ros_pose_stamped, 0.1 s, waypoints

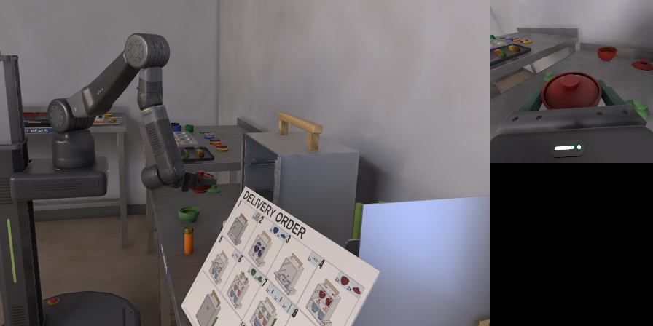R 493 -164 874, 74 62 -26, 64 -77 0, 99. Base. Camera 226 -1624 1306, 27 93 -24, 96 -27 3
pose: {position: {x: 0.4928, y: -0.1640, z: 0.8745}, orientation: {x: -0.746, y: -0.270, z: -0.573, w: 0.205}}
gripper: {position: 0.0990}
base: {forward: 0.0000, left: 0.0000, turn_left: 0.000}

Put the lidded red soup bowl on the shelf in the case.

pose: {position: {x: 0.5069, y: -0.2384, z: 0.8921}, orientation: {x: -0.763, y: -0.219, z: -0.584, w: 0.169}}
gripper: {position: 0.0889}
base: {forward: 0.0006, left: -0.0004, turn_left: 0.000}
